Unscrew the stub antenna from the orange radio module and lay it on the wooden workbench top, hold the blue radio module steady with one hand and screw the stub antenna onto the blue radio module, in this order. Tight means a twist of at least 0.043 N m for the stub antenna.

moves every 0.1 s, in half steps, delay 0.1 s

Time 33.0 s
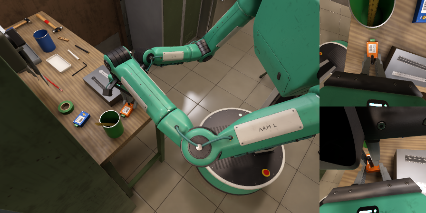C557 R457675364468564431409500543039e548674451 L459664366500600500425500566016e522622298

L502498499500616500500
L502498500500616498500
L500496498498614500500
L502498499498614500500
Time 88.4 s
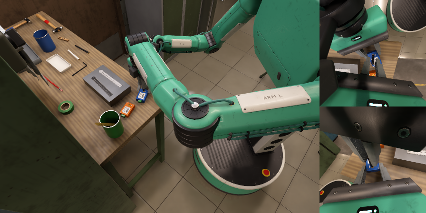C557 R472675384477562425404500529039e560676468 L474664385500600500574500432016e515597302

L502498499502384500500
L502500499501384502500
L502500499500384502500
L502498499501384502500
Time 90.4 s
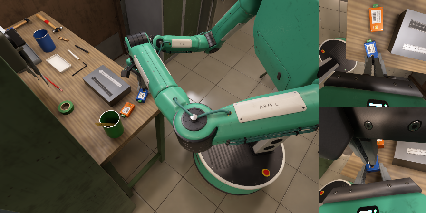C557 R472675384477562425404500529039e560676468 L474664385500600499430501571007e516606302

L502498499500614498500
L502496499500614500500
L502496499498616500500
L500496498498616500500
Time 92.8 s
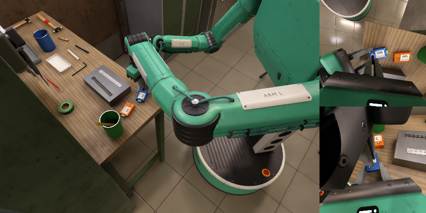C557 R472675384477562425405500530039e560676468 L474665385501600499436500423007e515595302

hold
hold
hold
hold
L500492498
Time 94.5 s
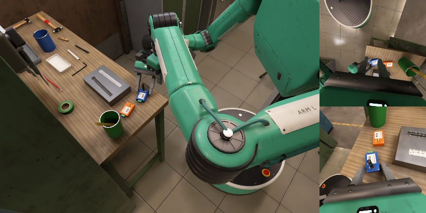C557 R472676383480573435405500530052e554673468 L498636367499600500435500424030e520580279

R502498500507500498500 L538488479
L519494490
hold
L504500499
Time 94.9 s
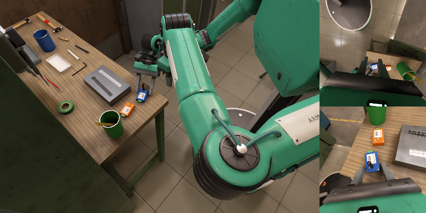C557 R472676383481576438405500530052e552672467 L505634363500600500435500424030e523578272

R502498499502500500478
hold
hold
hold
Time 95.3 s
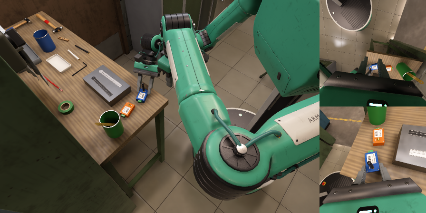C557 R472676383481577439405500530039e551672467 L505634363500600500435500424030e523578272

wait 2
R500492500
R500482500
R495464497500502500500
R485448492
R469438482500504500500
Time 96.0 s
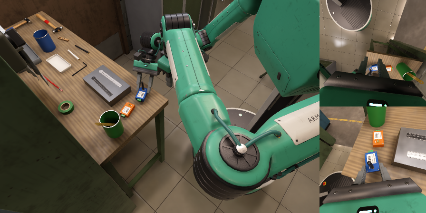C557 R471672383480577439405500530039e549671467 L505634363500600500435500424030e523578272

R453436474500506500500
R436444468500506500500
R423456460500506500500
R414468456500506502500
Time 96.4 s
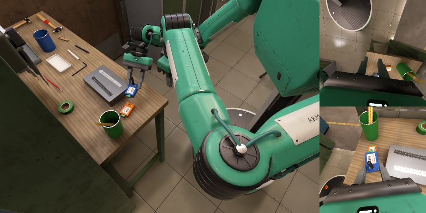C557 R461659378479577439406500534039e536665459 L505634363500600500435500424030e523578272

R411480453500506502500
R410492455500506502500
R410502455500506502500
R412510455500506502500
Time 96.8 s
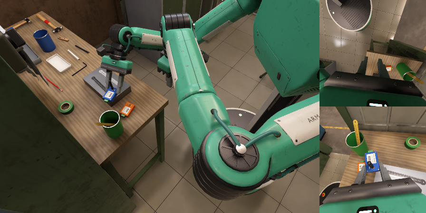C557 R441655368476577440407501537039e523656447 L505634363500600500435500424030e523578272

R416518456500506502500
R421532460500506502500
R427542463500506502500
R439550470500506502500 L502498500
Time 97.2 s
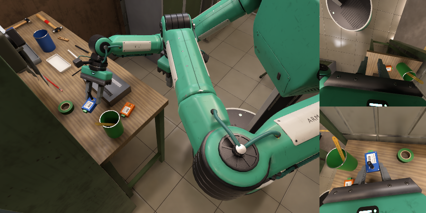C557 R422659358474576441409501541039e514646435 L505634363500600500435500424030e523578272

R456554479500506502500
R476548490
R491538496
R498526500
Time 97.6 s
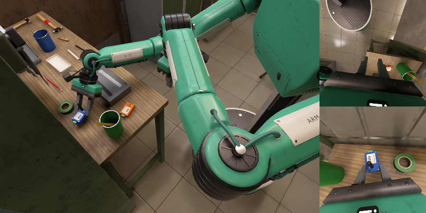C557 R411670353472576441410501543039e510640426 L505634363500600500435500424030e523578272

R502518500
R502510500
R502504500
hold
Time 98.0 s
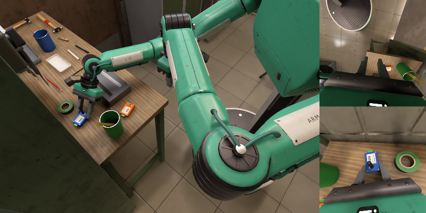C557 R411675353472576442410500544039e511641426 L505634363500600500435500424030e523578272

R504498501
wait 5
R503496503
hold
hold
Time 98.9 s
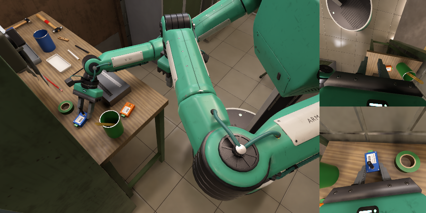C557 R411675353472576442410500544039e511641426 L505634363500600500435500424030e523578272

hold
R502498500500500500517
hold
hold
hold
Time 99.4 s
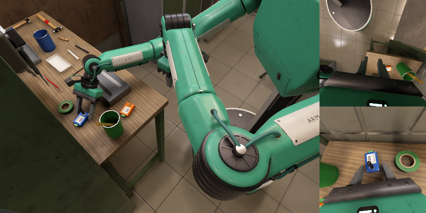C557 R411676353472576442410500544056e511641426 L505634363500600500435500424030e523578272

R504494501
R505488503
R507478512
R513464522
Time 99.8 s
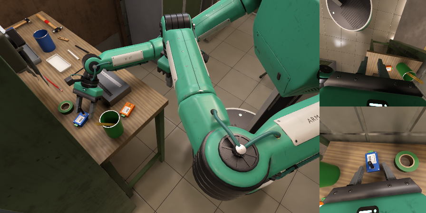C557 R411674354472576442410500544056e511641426 L505634363500600500435500424030e523578272

R518452533500500500506e504510524
R524446545
R527444556500500500506
R532444562
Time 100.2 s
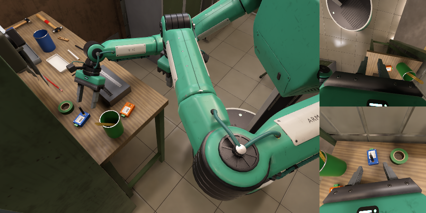C557 R415664362471576442410500544068e512644433 L505634363500600500435500424030e523578272

R532448562500500500506
R529454557
R524462545
R517472531
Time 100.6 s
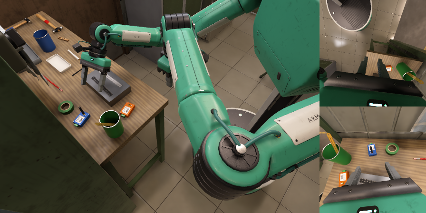C557 R421653375471576442410500544074e515647444 L505634363500600500435500424030e523578272

R510484517
hold
hold
hold
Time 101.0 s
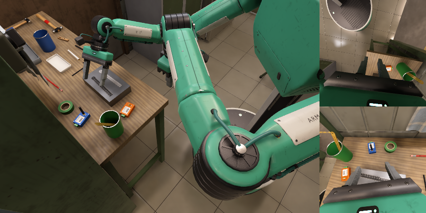C557 R423651378471576442410500544074e515647448 L505634363500600500435500424030e523578272

hold
hold
hold
hold
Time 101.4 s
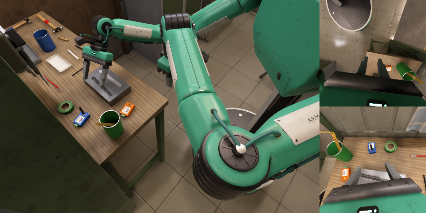C557 R423651378471576442410500544074e515647448 L505634363500600500435500424030e523578272

hold
hold
hold
hold
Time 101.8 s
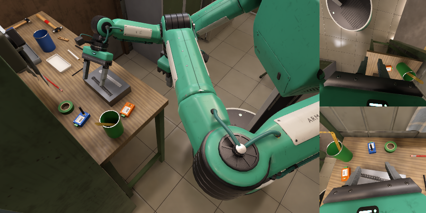C557 R423651378471576442410500544074e515647448 L505634363500600500435500424030e523578272

done
